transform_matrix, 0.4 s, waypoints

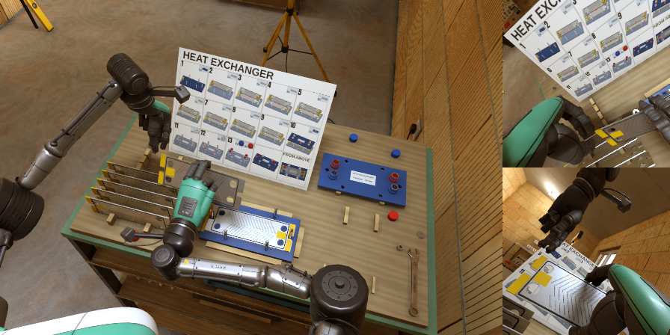R 542 57 163, 81 -1 -59, 59 -2 81, 68, tips 15 5 124, 24 89 125, 6 86 125, -10 41 59, -22 41 53. L 578 173 215, -42 -1 -91, -91 -2 42, 8, tips 14 -35 124, 23 -59 126, 4 -58 125, -10 -42 58, -22 -40 53. Base. Camera 85 -162 907, 58 13 -81, 26 -97 4
right matrix: 0.017 0.592 0.805 0.542 1.000 -0.022 -0.006 0.057 0.014 0.805 -0.593 0.163; gripper: 0.068; thumb: 0.015 0.005 0.124; index: 0.024 0.089 0.125; middle: 0.006 0.086 0.125; ring: -0.010 0.041 0.059; little: -0.022 0.041 0.053
left matrix: 0.027 -0.906 -0.422 0.578 -1.000 -0.023 -0.014 0.173 0.004 0.422 -0.907 0.215; gripper: 0.008; thumb: 0.014 -0.035 0.124; index: 0.023 -0.059 0.126; middle: 0.004 -0.058 0.125; ring: -0.010 -0.042 0.058; little: -0.022 -0.040 0.053
base: 0.000 0.000 0.000

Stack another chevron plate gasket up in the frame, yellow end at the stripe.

right matrix: 0.002 0.934 0.357 0.522 1.000 0.003 -0.013 -0.027 -0.013 0.357 -0.934 0.155; gripper: 0.053; thumb: 0.017 0.012 0.125; index: 0.024 0.083 0.126; ring: -0.011 0.041 0.059; little: -0.021 0.041 0.053
left matrix: 0.015 -0.999 -0.052 0.571 -1.000 -0.015 0.005 0.251 -0.006 0.052 -0.999 0.148; gripper: 0.010; thumb: 0.015 -0.034 0.124; index: 0.023 -0.060 0.126; middle: 0.006 -0.060 0.125; ring: -0.010 -0.041 0.063; little: -0.021 -0.039 0.059
